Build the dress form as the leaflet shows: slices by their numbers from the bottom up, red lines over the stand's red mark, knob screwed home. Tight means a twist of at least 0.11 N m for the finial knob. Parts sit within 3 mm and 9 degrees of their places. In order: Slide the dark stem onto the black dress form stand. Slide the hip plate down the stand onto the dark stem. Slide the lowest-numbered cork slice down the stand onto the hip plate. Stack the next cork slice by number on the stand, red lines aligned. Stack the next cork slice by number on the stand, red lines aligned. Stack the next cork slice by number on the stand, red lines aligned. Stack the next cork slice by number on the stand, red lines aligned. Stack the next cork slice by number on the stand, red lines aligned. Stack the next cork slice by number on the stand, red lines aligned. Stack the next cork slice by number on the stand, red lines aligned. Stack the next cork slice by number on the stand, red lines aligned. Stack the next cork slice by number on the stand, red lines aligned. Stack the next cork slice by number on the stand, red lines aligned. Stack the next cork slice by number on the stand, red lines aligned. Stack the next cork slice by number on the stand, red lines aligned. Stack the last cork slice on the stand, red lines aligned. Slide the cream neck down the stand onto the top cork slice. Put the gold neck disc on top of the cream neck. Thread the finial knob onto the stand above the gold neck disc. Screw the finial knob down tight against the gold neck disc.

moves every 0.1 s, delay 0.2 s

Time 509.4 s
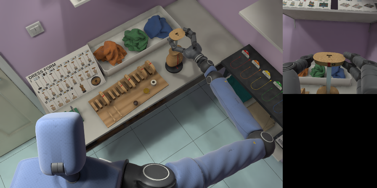C562 R535829517445500584584501555084t500442677i515551678m485546678e607797341

R499503499
R499503499
R499504499e498501503
R498504499
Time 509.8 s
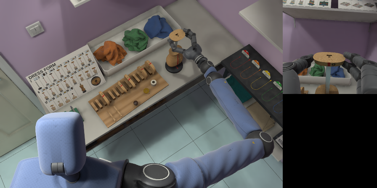C562 R535831517445500584584500555084t500442677i515551678m485546678e607798341

R498504499
R498504499
R499503499
R499504499
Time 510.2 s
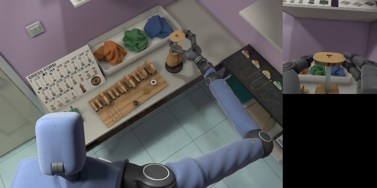C562 R535833517445500584584500555084t500442677i515551678m485546678e606798341

R498504499
R498503499
hold
R499499499
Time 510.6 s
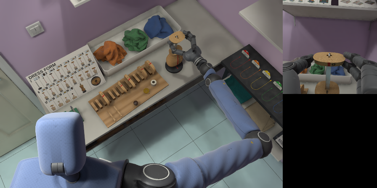C562 R535835517445500584584500555084t500442677i515551678m485546678e606800342

hold
hold
R498504499
R498512499
R498524499
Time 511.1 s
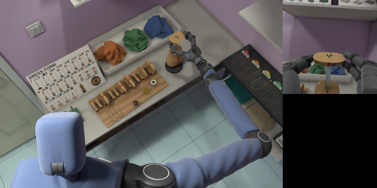C562 R535836517445500584584500555084t500442677i515551678m485546678e606800342

R499533499e488515507
R499539499e485517508
R499537500500500500500e484518508
R499531499e486517506
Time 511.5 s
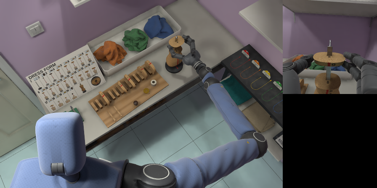C562 R535849517445500584584500555084t500442677i515551678m485546678e601806343

R498522499e489513505
R499512499
R499505499
hold
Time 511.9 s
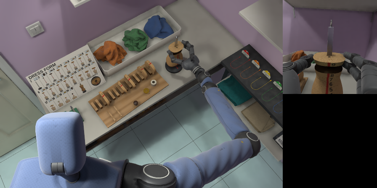C562 R535860517445500584584501555084t500442677i515551678m485546678e597811345

hold
hold
R499500498t500503500i500497500m500498500
R499500497t500499500i500499500m500499500
R500500496t500498500i500501500m500502500
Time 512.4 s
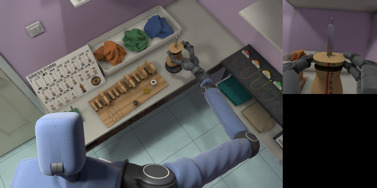C562 R535860517445500584584500555084t500442677i515551678m485547678e597811345

R500500496t500497500i500503500m500503500
R500500496t500497500i500504500m500504500
R501498495t500493500i500510500m500511500
R504495490t500487500i500517500m500524499
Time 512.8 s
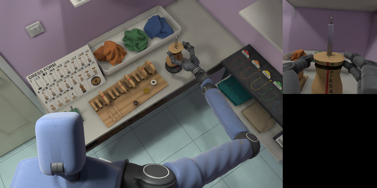C562 R536861516445500584584500555090t500439677i515553678m485550679e597811344

R508492483500499499500t500482500i500521500m500525499
R512487473499496496500t500491500m500517499
R512481464498492491500t500495500m500506500
R506478461497486482500e533456481
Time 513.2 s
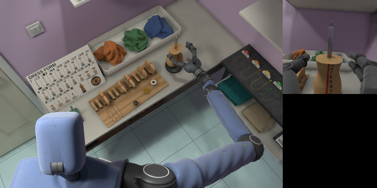C562 R539859510444502583583499556131t500422677i515575678m485576678e603807338

R493479462495480475500e528454489
R477482470494477472500e517462503
R465487477493476471500e506471519
R455495486492475470500e493483537
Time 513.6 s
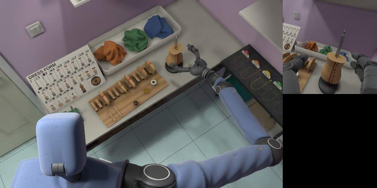C562 R539853496432521570568482571133t500421677i515577678m485577678e613794332

R450501494492475470500e481492554
R446507500492476470500e470498567
R449510507493477471500e463493576
R451513510493477472500
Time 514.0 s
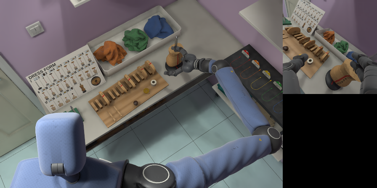C562 R519854490430558541526466591133t500421677i515577678m485577678e608787349

R454515512493478472500
R456516513494480473500
R458517514494481474500
R461518513495482476500e437469572
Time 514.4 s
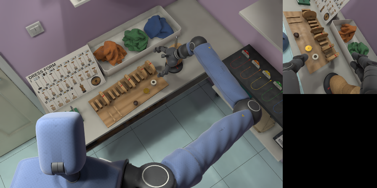C562 R503861493445581520490469595133t500421677i515577678m485577678e595782372

R464518512495484477500e436461565
R468519511496485478500e433458560
R470520510496486479500e427469554
R472523510497486481500e424479547
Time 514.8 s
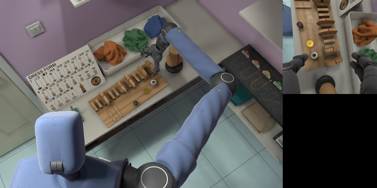C562 R488871497469595504460483590133t500421677i515577678m485577678e571770399

R476523509497488484500e428484537
R485515506499493489500
R494508502500497494500
hold
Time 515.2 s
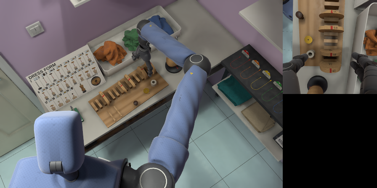C562 R478881501492600496442498581133t500421677i515577678m485577678e543759416

hold
hold
hold
R497499499
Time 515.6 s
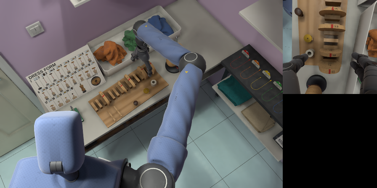C562 R478882501495600497440500580133t500421677i515577678m485577678e538759419

hold
hold
R499499499
hold
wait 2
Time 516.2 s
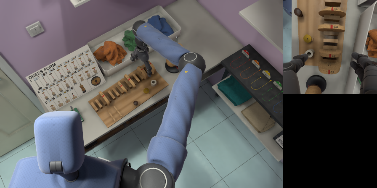C562 R478883501495600497440500580133t500421677i515577678m485577678e538759419

R498508498t500507500i500495500m500495500
R498519498t500513500i500488500m500489500
R498531498i500488500m500489500
R499534499t500507500i500488500m500489500
R499530498t500504500i500488500m500489500
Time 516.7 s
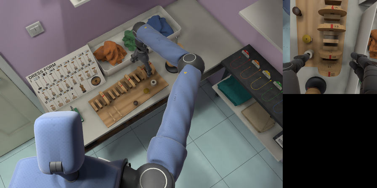C562 R477887501495600496440500580122t500428677i515572678m485572678e537762419

R500519499t500504500i500488500m500489500
R499508499t500506500i500488500m500489500
Rt500508500i500501500m500489500
Rt500509500m500501500
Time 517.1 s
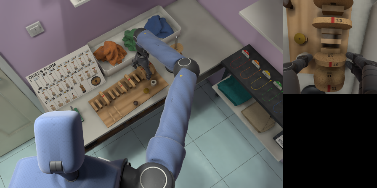C562 R478899501495600496440500580100t500435677i515557678m485558678e533769418

Rt500498500i500498500m500500499
Rt500499500i500491500m500498500
Rt500501500i500488500m500493500
Rt500505500i500493500m500495500
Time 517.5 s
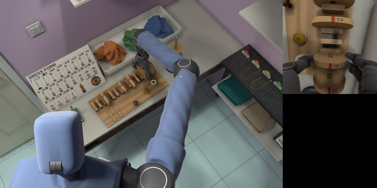C562 R478900501495600497440500580093t500440677i515556678m485554678e532770418

Rt500508500i500493500m500494500
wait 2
R500499499
R500498499
R500498499
hold
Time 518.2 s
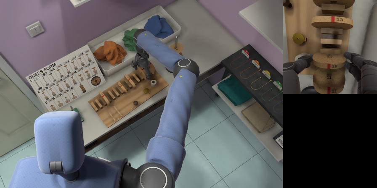C562 R477900501495600497440500580089t500440677i515552678m485551678e533770418

hold
R500496499
R500491499
R500481499e501488502
R500469499
R501456500500501501500
R503447500501503504500
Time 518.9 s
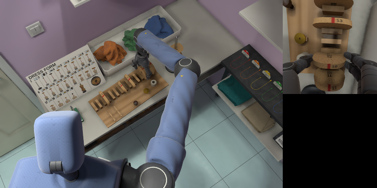C562 R478895501495600497440500580089t500440677i515552678m485551678e535765418

R509442501502508510500
R516442503503512516500e554483478
R522446504503516521500e561488470
R523451505504518524500e564500461
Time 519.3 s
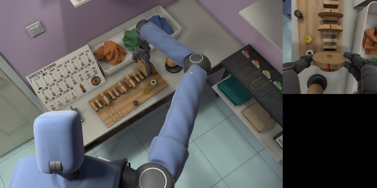C562 R480873502486599500447492584089t500440677i515552678m485551678e553756413

R524454505505520526500e565514453
R525454505505521528500e562523447
R527453505506522530500e559529442
R531452506506523532500e554535436
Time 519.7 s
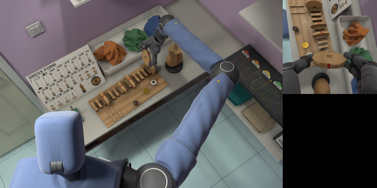C562 R488855504461591511471476593089t500440677i515552678m485551678e574756401

R534453507507524533500e547541434
R537457508507524532500e538542435
R539463508507524531500e529543440
R539469508507523530500e521543443
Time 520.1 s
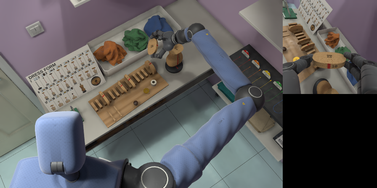C562 R500835508434567534515467593089t500440677i515552678m485551678e597767377

R539475508507522529500e514543448
R538485507507520527500
R537497505507519526500
R533507503507519524500
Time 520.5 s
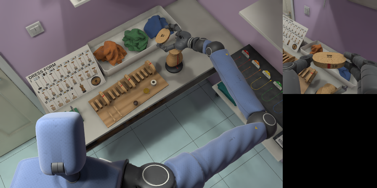C562 R516821513428535560555475580089t500440677i515552678m485551678e607782354

R528516502506517521500
R522522501505515518500
R513520501504510512500
R506514500502505506500e490518496
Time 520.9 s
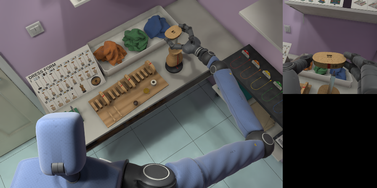C562 R531821516439509578578493562089t500440677i515552678m485551678e606800340

Re496506499
R498502499501501501500
hold
hold
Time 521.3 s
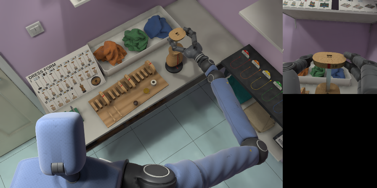C562 R535827516445501583583500555089t500440677i515552678m485551678e603808336

R499498499500501500500
hold
hold
hold
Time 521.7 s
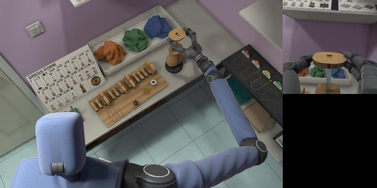C562 R535827516446500584584500554089t500440677i515552678m485551678e603809336

hold
hold
R498498499
hold
R498498499
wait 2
R499499499
R500500500500499500500
R500502500
R500502500500499499500
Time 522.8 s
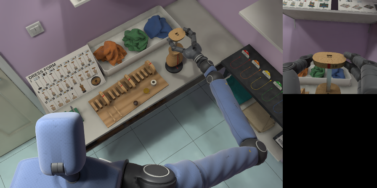C562 R535827516446500584584501554089t500440677i515552678m485551678e603809336

R500503499
R500503499
R499504499
R498503499
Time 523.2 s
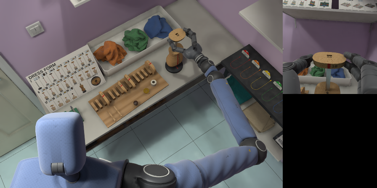C562 R535829517445500583583500555089t500440677i515552678m485551678e602809337

R498503499
R498504499
R499504499
R499504499
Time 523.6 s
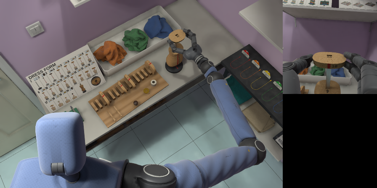C562 R535831517445500583583500555089t500440677i515552678m485551678e602810337

R499504499
R499504499
R499503499
R499503499e499499503
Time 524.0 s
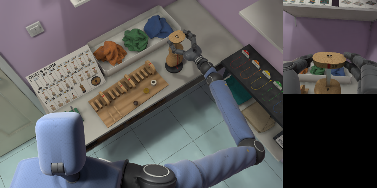C562 R535834517445500583583500555089t500440677i515552678m485551678e601811337

R498502499
hold
hold
hold
